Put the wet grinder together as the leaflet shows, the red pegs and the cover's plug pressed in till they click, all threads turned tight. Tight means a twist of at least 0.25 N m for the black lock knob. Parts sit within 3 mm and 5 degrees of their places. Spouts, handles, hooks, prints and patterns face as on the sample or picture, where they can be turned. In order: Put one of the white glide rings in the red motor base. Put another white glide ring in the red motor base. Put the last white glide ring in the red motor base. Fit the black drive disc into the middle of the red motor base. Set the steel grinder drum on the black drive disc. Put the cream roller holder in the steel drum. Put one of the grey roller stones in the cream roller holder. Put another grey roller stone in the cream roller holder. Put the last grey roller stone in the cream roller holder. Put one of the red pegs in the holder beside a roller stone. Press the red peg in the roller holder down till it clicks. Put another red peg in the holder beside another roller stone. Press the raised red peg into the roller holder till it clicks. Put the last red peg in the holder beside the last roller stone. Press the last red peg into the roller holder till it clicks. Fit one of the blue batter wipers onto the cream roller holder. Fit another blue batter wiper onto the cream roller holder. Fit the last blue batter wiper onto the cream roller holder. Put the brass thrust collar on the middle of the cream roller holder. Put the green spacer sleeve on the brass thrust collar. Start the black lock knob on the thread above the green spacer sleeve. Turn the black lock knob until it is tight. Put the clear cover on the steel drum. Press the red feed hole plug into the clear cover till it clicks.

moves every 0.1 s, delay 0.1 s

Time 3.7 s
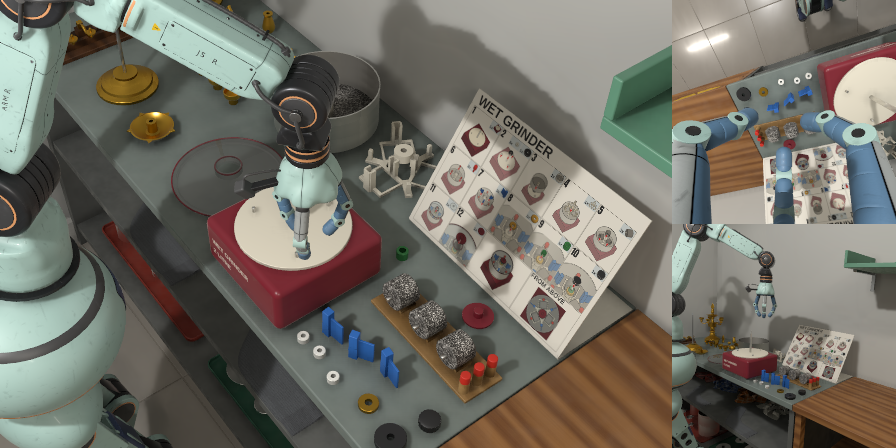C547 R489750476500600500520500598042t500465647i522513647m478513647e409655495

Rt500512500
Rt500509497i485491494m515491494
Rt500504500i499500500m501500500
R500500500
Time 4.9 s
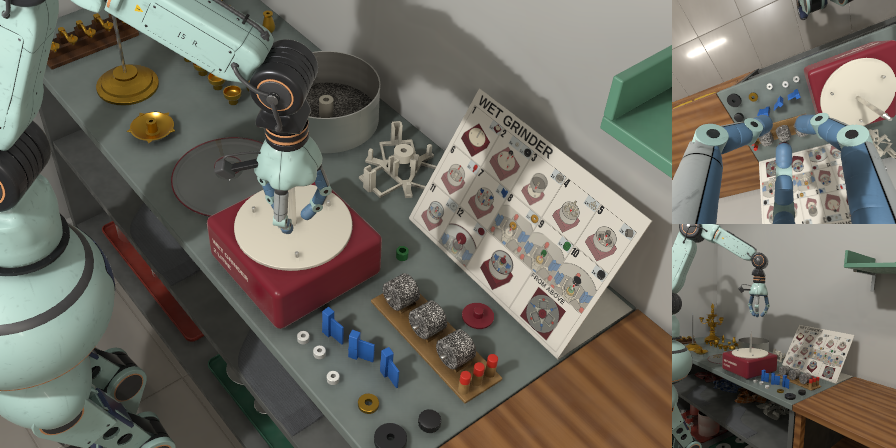C547 R481750487500600501524499597028t500478647i519511647m481511647e403655507

B505526492
B505521493
B503514495
B501507498
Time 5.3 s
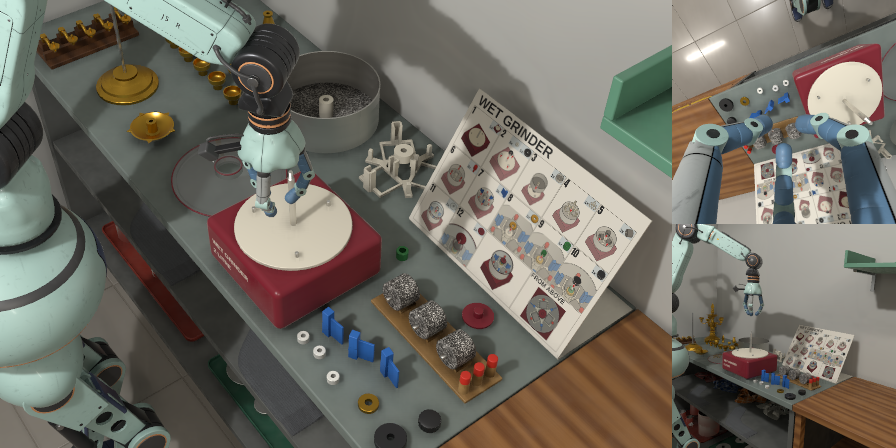C547 R475750495500600500527500596028t500478647i519511647m481511647e398655517

hold
hold
hold
hold
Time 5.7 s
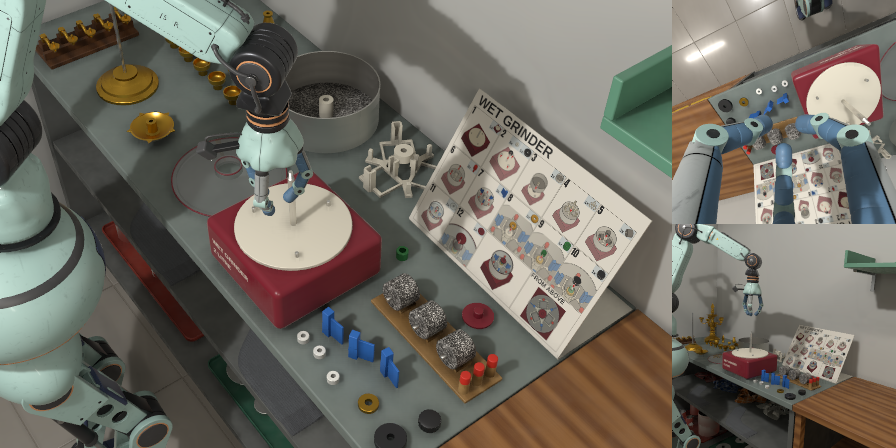C547 R475751495500600500527499596028t500478647i519511647m481511647e397655519

hold
hold
hold
R501503500500503500500
R501506500500507500500
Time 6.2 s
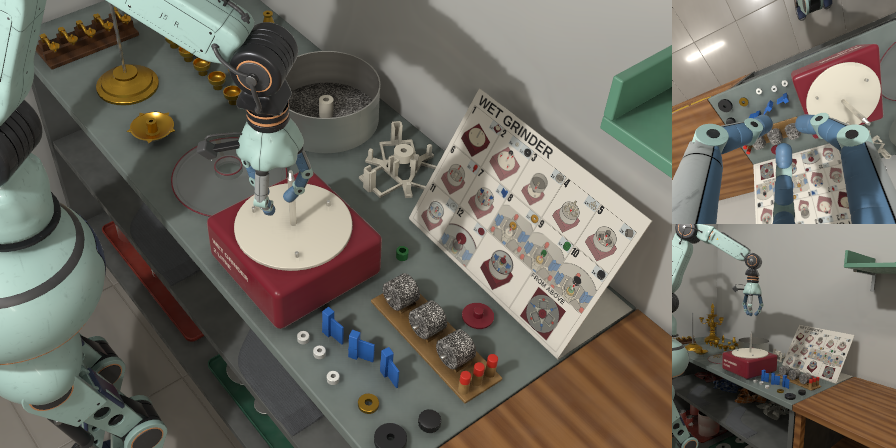C547 R475750495500600500527500596028t500478647i519511647m481511647e397655519

R502511499500511500500
R504515499500514500500
R504517499500517500500
R504518499500518500500
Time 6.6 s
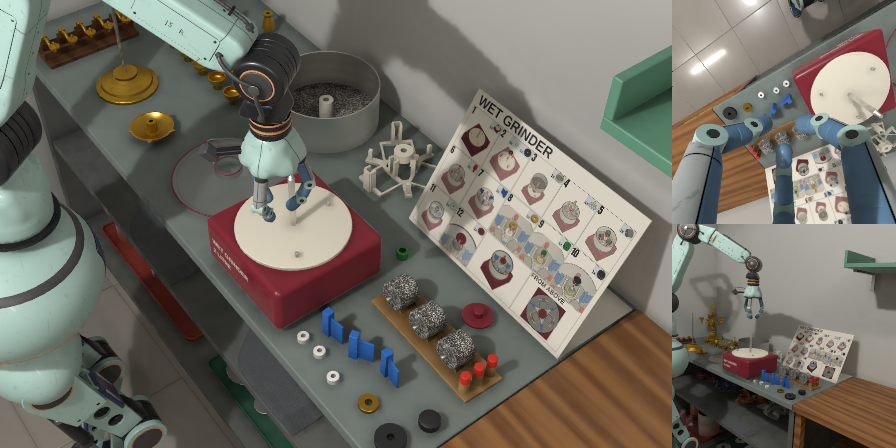C547 R476755495500600500542500591028t500478647i519511647m481511647e399656518

R503518499500518500500
R504518499500518500500
R504518499500519500500
R504518499500519500500
